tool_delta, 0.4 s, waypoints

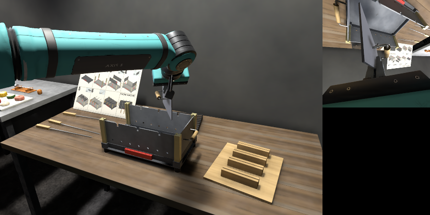R 13 261 771, -12 71 69, -99 0 -16, 2. Base. Camera 546, -1 39 92, 100 2 0

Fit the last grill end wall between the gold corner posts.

R431624588537500536498 B500500500
